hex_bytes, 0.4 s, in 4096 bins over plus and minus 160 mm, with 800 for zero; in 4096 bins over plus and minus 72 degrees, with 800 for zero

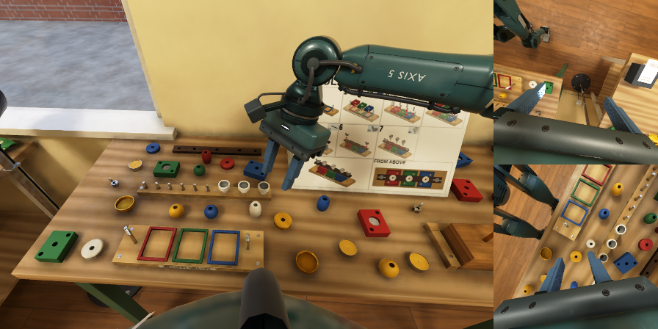R 59 324 303, -20 97 -16, -62 0 78, 45. L -556 192 99, 0 100 0, -100 0 5, 110. Base. Camera 501, 0 70 72, 100 0 0

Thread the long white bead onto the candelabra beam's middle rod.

8008D99817198C2A9D982800800800800800800000800800800
